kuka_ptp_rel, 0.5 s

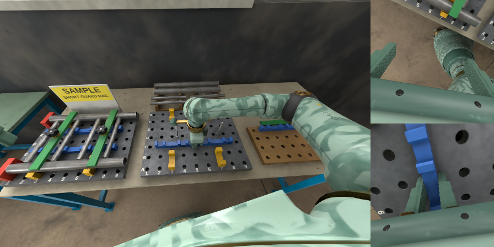R joints 75 37 -88 113 102 -105 31, 407 -132 37, 1 0 -100, 98 -19 1, 20. L joints 170 66 -141 123 -97 114 -172, 348 332 326, 0 -1 -100, 0 -100 1, 110. Torso joints 335. Base. Head -15 51. Camera 141 -20 524, 61 -16 -77, -26 -97 0

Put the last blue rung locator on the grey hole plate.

R: PTP_REL {A1 0.97, A2 0.09, A3 0.00, A4 0.41, A5 1.21, A6 -0.49, A7 0.49}
R: GRIP(31.7)
L: PTP_REL {A1 -0.03, A2 -0.02, A3 -0.01, A4 -0.06, A5 0.00, A6 -0.01, A7 -0.05}
